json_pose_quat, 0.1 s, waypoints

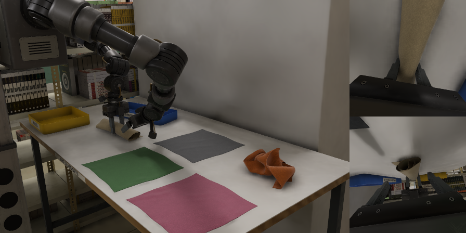R 405 -111 60, 1 84 -55, -100 -4 -8, 101. L 389 22 15, -2 0 -100, 100 8 -2, 37. Base. Camera -282 -1322 514, 57 77 -29, 80 -60 -4
{"right": {"position": [0.405, -0.111, 0.060], "rotation": [0.353, -0.646, 0.597, 0.318], "gripper": 0.101}, "left": {"position": [0.389, 0.022, 0.015], "rotation": [0.006, -0.679, -0.734, 0.006], "gripper": 0.037}, "base": [0.000, 0.000, 0.000]}

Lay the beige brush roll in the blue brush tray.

{"right": {"position": [0.405, -0.110, 0.060], "rotation": [0.348, -0.647, 0.600, 0.317]}, "left": {"position": [0.389, 0.022, 0.014], "rotation": [0.007, -0.678, -0.735, 0.008], "gripper": 0.033}, "base": [0.000, 0.000, -0.001]}
